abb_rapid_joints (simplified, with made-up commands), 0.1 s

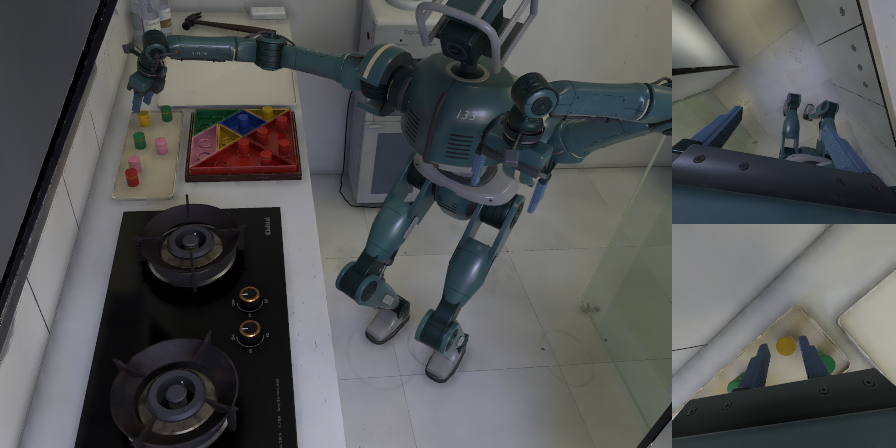R joints 78 78 -64 47 -115 82 -139, 389 -780 73, 10 -35 -93, -96 -27 0, 41. L joints -9 134 41 109 -40 96 -138, 329 256 294, 0 0 -100, 0 -100 0, 110. Torso joints 261. Base. Camera 1269 536 1021, -61 -43 -67, -62 78 6
T_ROB_R: MoveAbsJ [77.8,78.3,-64.0,46.5,-115.3,82.3,-139.1], v10, fine, tool0;
T_ROB_R: g_MoveTo 40.8;
T_ROB_L: MoveAbsJ [-8.6,133.8,40.5,109.1,-40.0,96.1,-138.3], v10, fine, tool0;
T_ROB_L: g_MoveTo 110.0;
Set_torso [261.0];
Set_base [0.0,0.0,0.0];

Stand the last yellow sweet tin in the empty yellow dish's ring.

T_ROB_R: MoveAbsJ [75.4,78.6,-64.4,46.8,-113.8,80.2,-138.3], v100, fine, tool0;
Set_base [0.0,-0.1,0.0];
